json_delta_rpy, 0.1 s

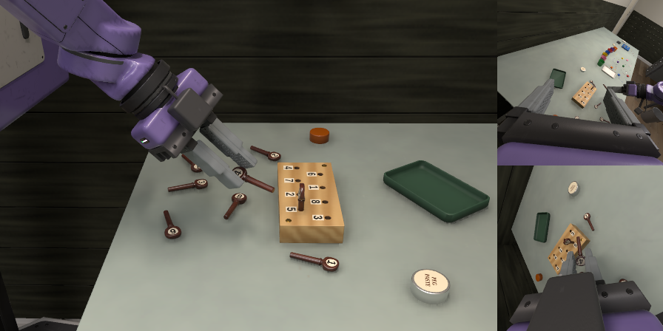R 466 -82 882, 68 10 -73, -38 -80 -47, 21. L 521 217 1073, 50 -75 -44, -76 -62 18, 94. Camera 585 -621 1202, -16 85 -50, 98 18 -1

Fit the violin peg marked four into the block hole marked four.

{"right": {"position": {"x": 3.8, "y": 9.7, "z": -0.3}, "rotation": {"roll": 7.3, "pitch": 1.3, "yaw": -7.5}, "grip": 0.00}}
